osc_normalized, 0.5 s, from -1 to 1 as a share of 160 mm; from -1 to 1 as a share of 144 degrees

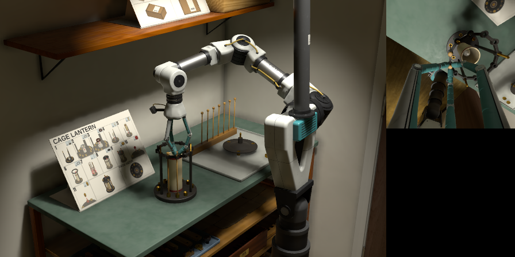R 446 129 218, -2 -1 -100, 6 -100 1, 6, tips 0 -10 198, 7 4 199, -9 5 199. Base. Camera -777 1592 1108, 57 -73 -38, -79 -61 0

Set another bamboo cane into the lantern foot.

[-0.001, 0.001, -0.005, 0.000, 0.000, 0.000, 1.00, 0.000, -0.026, 0.015, 0.027, 0.014, 0.014, -0.026, 0.008, 0.014, 0.000, 0.000, 0.000]
